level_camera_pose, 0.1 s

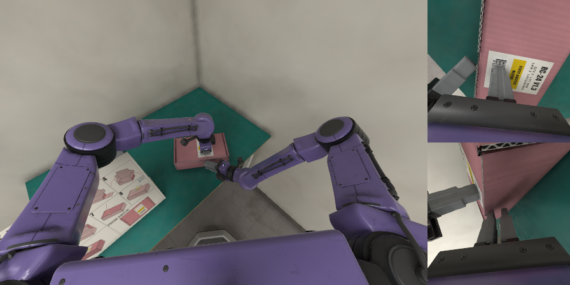R -29 675 342, -80 36 48, 30 93 -19, 12. L -41 646 401, -1 100 5, -16 -5 99, 0. Base. Head -6 55. Camera 1532, 0 82 58, 100 0 0
R493669336420536548530593481012 L490662350499600505484495599000 B500500500 E500500

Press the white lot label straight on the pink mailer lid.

L490663349499600504484496599000
